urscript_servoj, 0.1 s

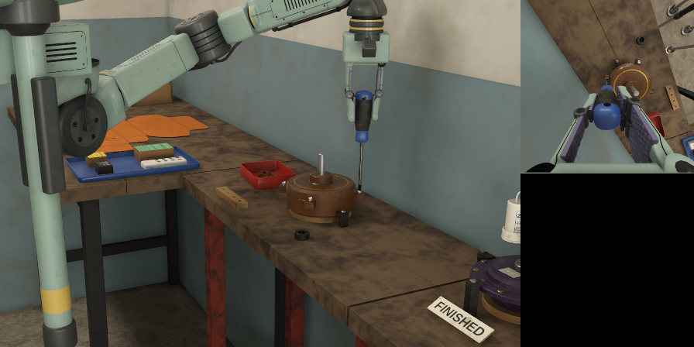R joints -8 108 74 78 76 108 66, 691 -301 1019, 1 1 -100, -64 77 0, 31. Torso joints 604. Base. Camera -400 -1068 1282, 69 66 -28, 69 -72 0
servoj([-0.1456, 1.8857, 1.2968, 1.3640, 1.3180, 1.8936, 1.1455])
rq_move(190)
set_torso([0.604])
set_base([0.000, 0.000, 0.0000])

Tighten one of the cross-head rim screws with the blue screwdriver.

servoj([-0.1595, 1.8999, 1.3139, 1.3744, 1.2970, 1.8694, 1.6547])
rq_move(209)
set_torso([0.603])
set_base([0.000, 0.000, -0.0001])
